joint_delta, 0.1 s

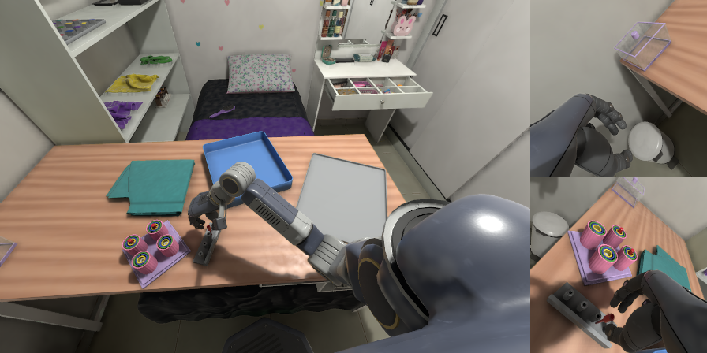R joints 18 27 -44 95 37 -81 -26, 462 -12 83, 0 0 -100, 50 86 0, 23, tips 15 28 124, 24 66 125, 6 66 125, -10 40 66, -22 39 60. L joints 85 26 -43 118 10 -100 19, 342 495 166, 0 0 -100, -61 -80 0, 29, tips 14 -25 124, 24 -69 125, 6 -69 125, -10 -40 66, -21 -39 60. Torso joints 656. Base. Head -26 49. Camera 103 -33 665, 59 -29 -75, -44 -90 0

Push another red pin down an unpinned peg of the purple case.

R502487497489494517487492t500504500i500496500m500495500r500500500l500500500 L500500500500500500500499t500500500m500500500r500500500l500500500 B500500500
